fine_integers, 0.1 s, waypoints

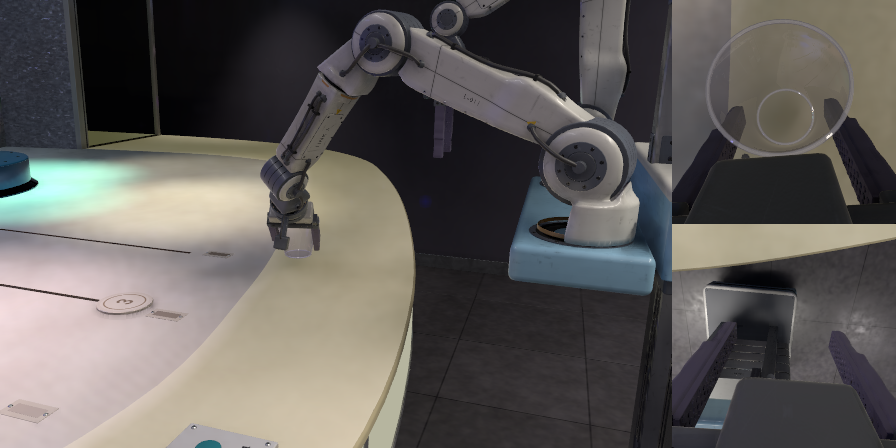R 535 -177 1193, 0 0 -100, 0 -100 0, 80. L 807 -77 993, 19 -68 -70, -96 -27 0, 68. Camera 319 1063 1359, 32 -91 -25, -94 -34 1
53469,-17670,119260,31415,-7,-8,8000,80716,-7682,99326,20215,-15339,8468,6804

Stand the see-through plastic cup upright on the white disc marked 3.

53449,-17674,119277,31412,-8,-4,8000,81419,-6532,101112,21103,-14468,8834,6632
